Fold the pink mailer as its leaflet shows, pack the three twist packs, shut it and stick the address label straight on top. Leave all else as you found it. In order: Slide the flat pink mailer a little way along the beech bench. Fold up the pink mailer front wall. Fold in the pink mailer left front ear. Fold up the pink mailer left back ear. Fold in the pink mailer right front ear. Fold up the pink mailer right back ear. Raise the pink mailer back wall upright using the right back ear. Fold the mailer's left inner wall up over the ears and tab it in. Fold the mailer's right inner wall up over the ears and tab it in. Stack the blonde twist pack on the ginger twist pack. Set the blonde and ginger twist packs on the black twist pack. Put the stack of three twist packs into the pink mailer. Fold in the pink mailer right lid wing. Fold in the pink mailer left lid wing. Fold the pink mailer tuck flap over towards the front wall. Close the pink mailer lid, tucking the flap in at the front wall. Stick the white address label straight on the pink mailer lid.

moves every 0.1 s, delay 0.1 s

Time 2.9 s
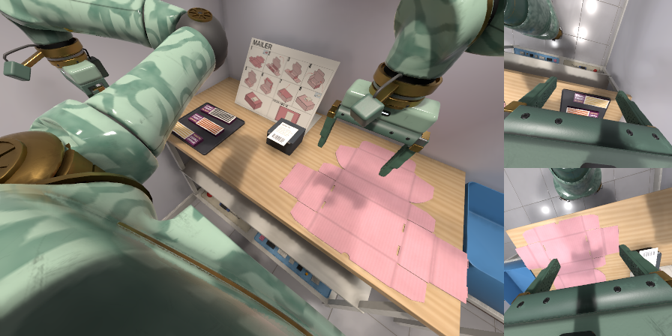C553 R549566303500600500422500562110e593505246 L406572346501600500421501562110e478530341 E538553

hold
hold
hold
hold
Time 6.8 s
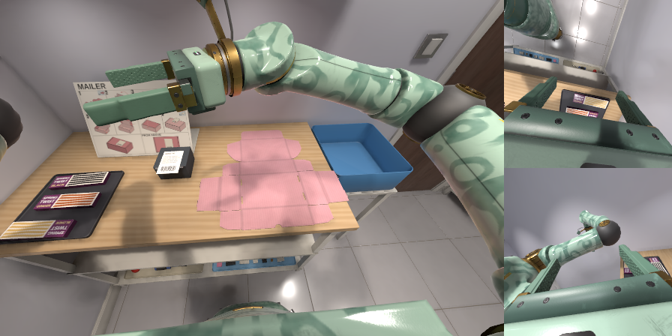C549 R458518304405489469468528590110e578543309 L352573252500600500400500493110e408531296 E495549

R535465571431519516500e524540488
R543484577430518515500
R550503578430516516500
R556523575430515517500e522538480
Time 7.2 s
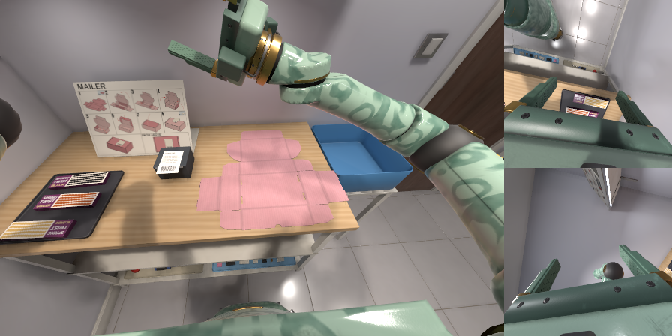C549 R476510335410463524471590532110e588559303 L352574253500600500400500493110e408532296 E495549

R559541568432516517500
R561555557435517516500
R563566546439518515500
R564572533443519514500e519525475
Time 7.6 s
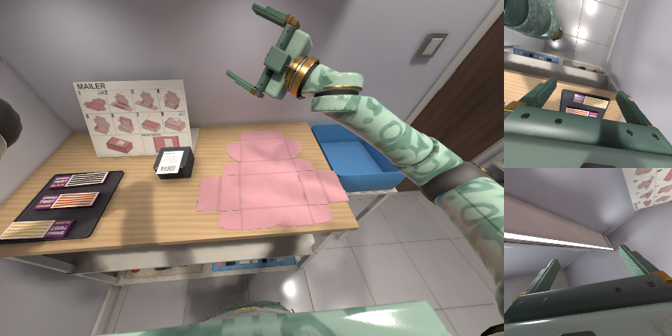C549 R502533359429490570447573457110e599570293 L352573252500600500400500493110e408531296 E495549

R563575519447521512500e516524475
R562576507451522509500e516519475
R561571496456521506500e516514476
R559566487460521504500e515511477
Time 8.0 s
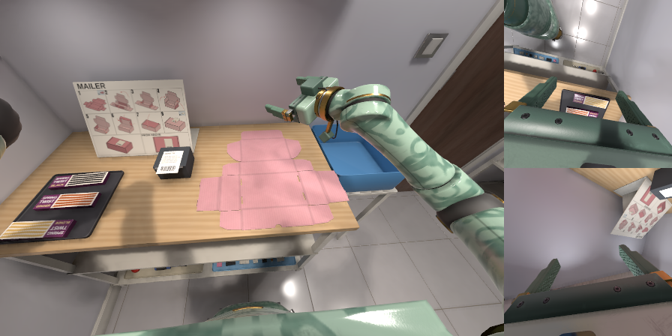C549 R528563363451536579423524441110e606579282 L352573252500600500400500493110e408531296 E495549

R557560479464521502500e514509477
R554553474467520500500e513507478
R550546470471519499500e512505480
R547539468474517497500e512503482
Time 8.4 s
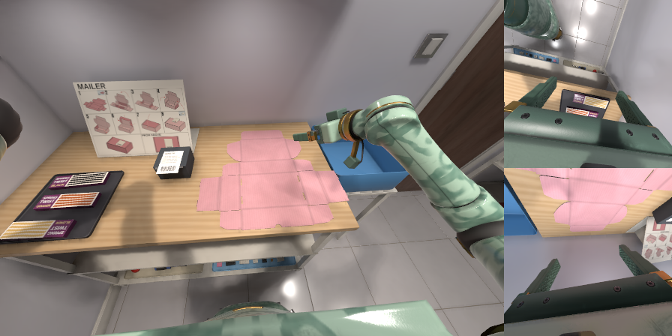C549 R550586352471570565408498461110e612582272 L352573252500600500400500493110e408532296 E495549

R543531469477515496500e510501484
R538525471481513495500e509500486
R534520472484512495500e508500487
R530516475486510495500e507499489
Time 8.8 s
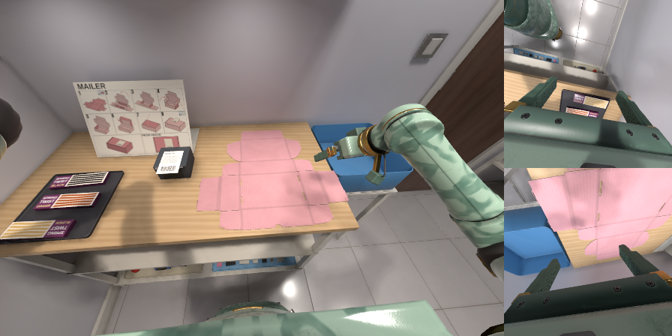C549 R567597340486587548402495481110e616583265 L352573252500600500400500493110e408531296 E495549

R526511479488508495500e506498491
R522508482491507496500e505498493
R516506486493505497500e504499494
R512504490495503497500e503499496
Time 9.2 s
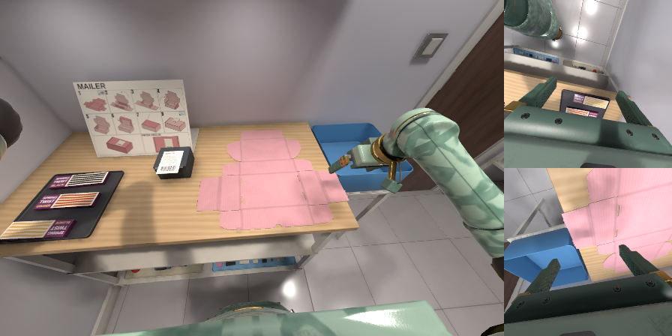C549 R576601332495593536400498491110e618583261 L352573252500600500400500493110e408531296 E495549

R508502494497502498500e502498498
Re501499499
hold
hold
hold
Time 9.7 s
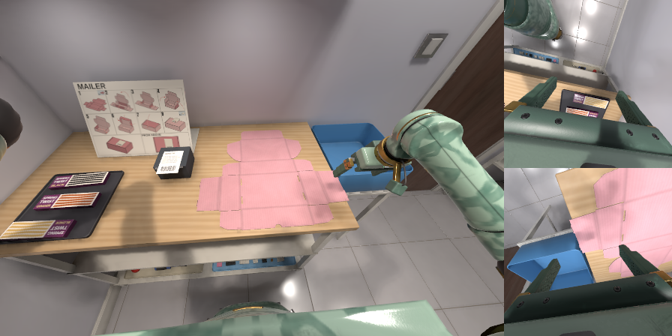C549 R578602331497594534400500493110e619582260 L352574252500600500400500493110e408532296 E495549

hold
R500499499
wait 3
L500499499
L499497496499500501500
L496492491497501502500
L494487486494502503500e496504499
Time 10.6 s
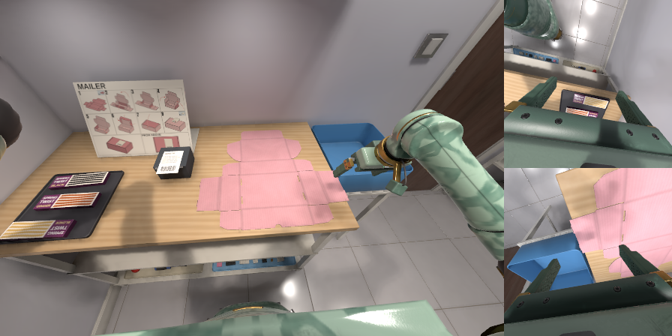C549 R578602330498594534400500493110e619582260 L351573251499600499400499493110e407531296 E495549

L493482481492502504500e492507497
L492477477489503505500e492508497
L492471473487503505500e490509496
L494465470484503506500e489509495
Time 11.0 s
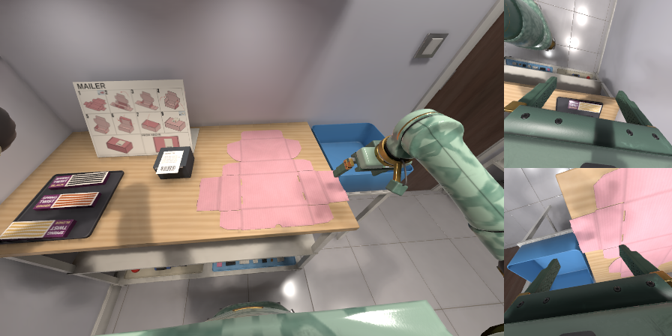C549 R578601330498594534400500493110e619582260 L348564243493599486400492497110e404534295 E495549

L496458468482504506500e489510495
L499451468479504506500e487511493
L503444468476503505500e487512493
L508438471473502505500e485514491
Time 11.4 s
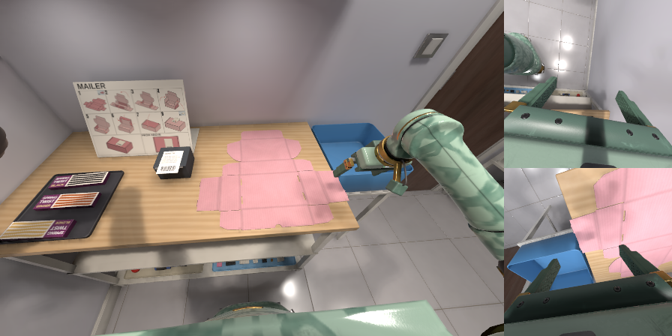C549 R578602331497594534400500493110e619582260 L347545230483590460402484506110e398538292 E495549

L515433477471501504500e484515490
L523429485469499503500e484516489
L531426494467497502500e483516487
L538426504465494500500e482517485
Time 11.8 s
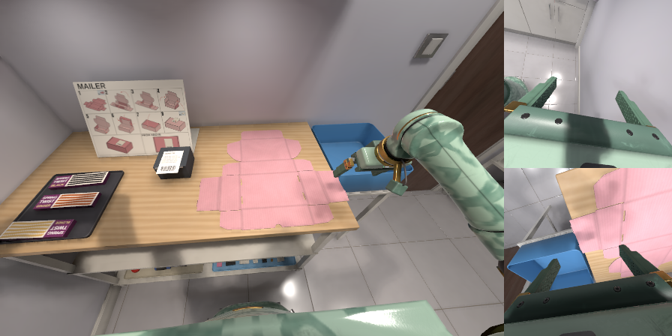C549 R578601330497594534400500493110e619582260 L354516221478564427403482514110e392543287 E495549

L546430516462491499500e479521480
L549440528459487498500e472528470
L539461528462484497500e464534455
L520482515470484497500e462530445
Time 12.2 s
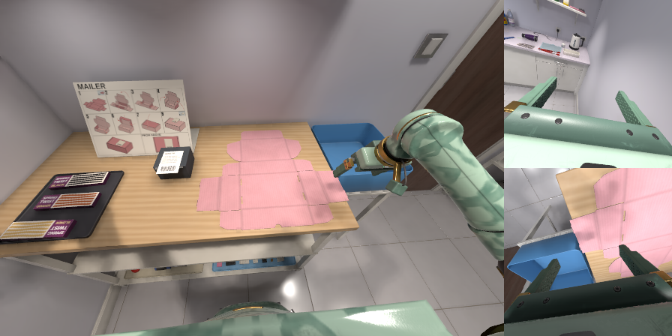C549 R578602330497594534400500493110e619582260 L373488230491515402401490508110e380554275 E495549

L505493497478486498500e464521438
L500494486483489500500e468510436
L503489483486493502500e473498438
L508482486487495505500e478486442
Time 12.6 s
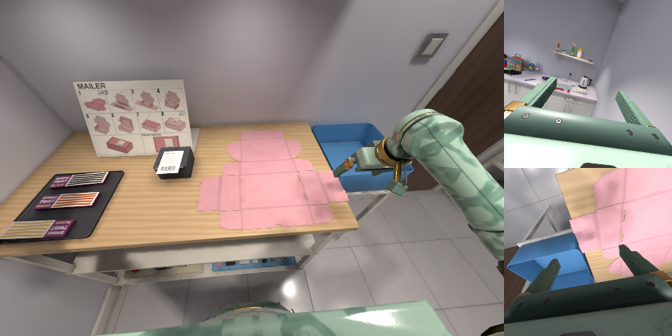C549 R578601331497594534400500493110e619582260 L376485229509483402401492492110e366559249 E495549

L513476491486497506500e483476448
L518472498486499507500e487468454
L523470506485500507500e492460464
L528469514484502508500e496456471
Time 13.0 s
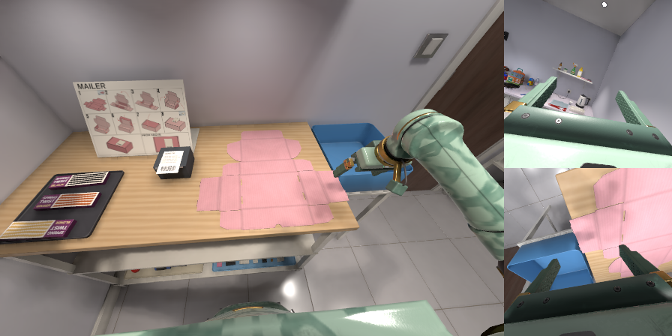C549 R578601330497594534400500493110e619582260 L383474226515464408402480491110e360546229 E495549

L531470522484504508500
L533472529483505507500
L534476533483505507500e505458500
L534481536483506506500e507461507
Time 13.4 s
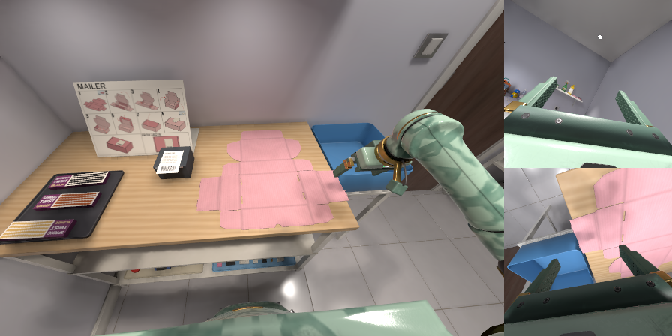C549 R578601330498594534400500493110e619582260 L396462236515445418405469504110e361526224 E495549

L534486539483507505500e509463513
L534490539483507505500e511466516
L532494538484506505500e511472519
L530498535485506504500
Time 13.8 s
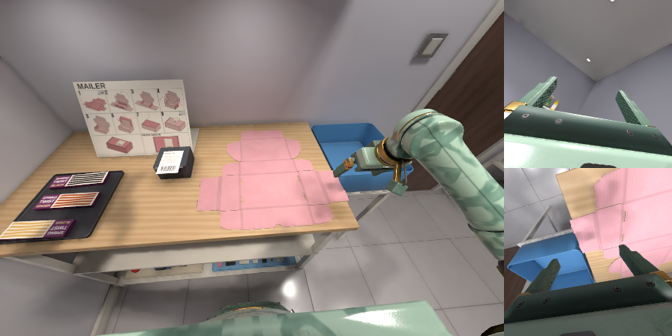C549 R578601330498594534400500493110e619582260 L411456253513427433409464522110e366511232 E495549

L526501531487506503500
L523503528488505502500
L521503525489504502500
L518503520491503502500
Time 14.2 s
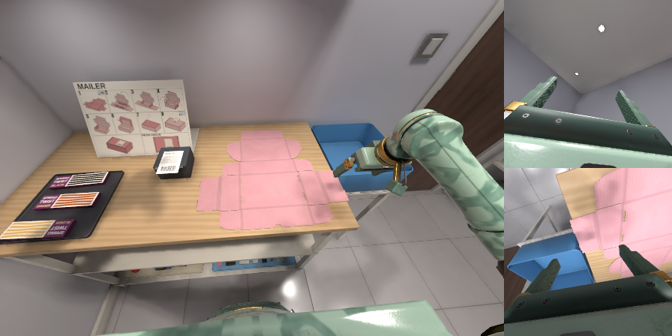C549 R578602330498594534400500493110e619582260 L422457266511416447413466536110e371503240 E495549

L514504514493503502500
L509503509496502501500
L504501505498501500500
L502500502
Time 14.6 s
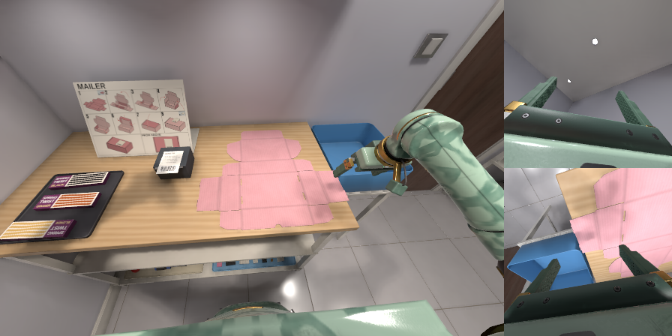C549 R578602330498594534400500493110e619582260 L427459272510412454415468542110e373501244 E495549

hold
hold
hold
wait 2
L499499498
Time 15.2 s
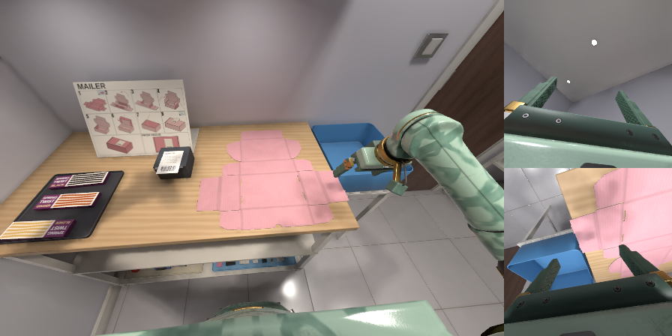C549 R578602330497594534400500493110e619582260 L428459272510412454415468543110e373501245 E495549

hold
hold
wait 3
L501501499500499501500
L501502498500497502500
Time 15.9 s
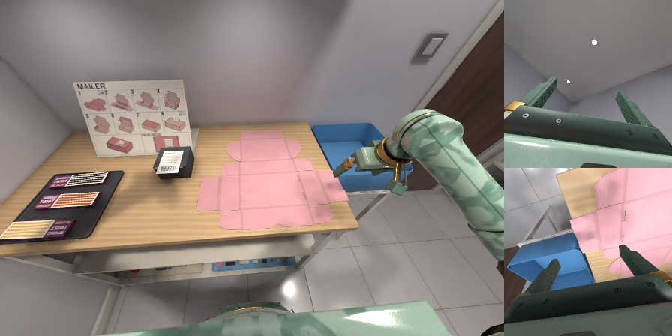C549 R578602330497594534400500493110e619582260 L427458272510412454415468543110e373501244 E495549

L501502497501495502500e496505495
L502502497501493503500
L502503498501492504500e495507493
L503504499501491505500
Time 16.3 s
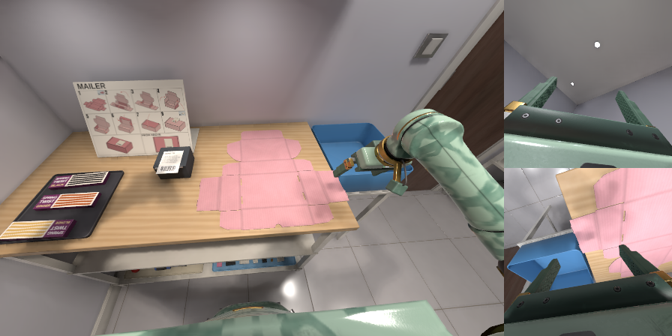C549 R578601330497594534400500493110e619582260 L428459271518413454414464535110e371503241 E495549

L504505500500489505500e493510490
L504506502499488506500e491513489
L504507505498487506500e491514488
L504509508497486507500e492514487
